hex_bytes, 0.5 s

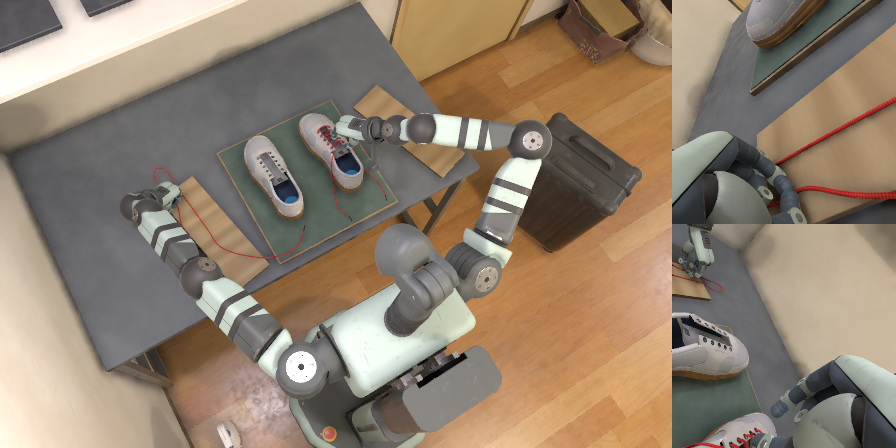R 94 1288 696, -15 99 8, -86 -17 49, 9, tips 13 24 105, 13 54 105, 5 37 63, -8 34 56. L -352 1492 596, -2 100 -1, -45 -2 -89, 0, tips 15 -36 91, 16 -46 92, 5 -37 60, -8 -34 54. Base. Camera 2260, 6 94 35, 100 -6 0

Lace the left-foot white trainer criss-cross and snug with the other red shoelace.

8058017FF800800800E348008008008008008008008008008008008007FC80C737800800800FE28008008008008008008027FE7CE8007FF7DC800800800
